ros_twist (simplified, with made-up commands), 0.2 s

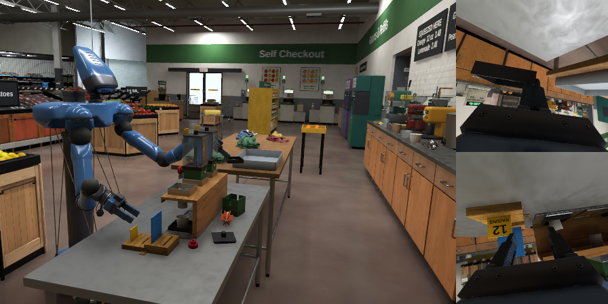R 576 -542 88, 83 14 -54, -17 99 0, 64. L 800 199 236, 68 35 -64, -46 89 0, 3. Base. Camera 1310 -1804 634, -24 95 -18, 97 25 3

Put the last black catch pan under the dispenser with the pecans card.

right_twist: {linear: {x: 0.000, y: 0.000, z: 0.000}, angular: {x: 0.00, y: 0.00, z: 0.00}}
right_gripper: {position: 0.064}
left_twist: {linear: {x: 0.000, y: 0.000, z: 0.000}, angular: {x: 0.00, y: 0.00, z: 0.00}}
left_gripper: {position: 0.000}
cmd_vel: {linear: {x: -0.041, y: -0.044}, angular: {z: 0.00}}
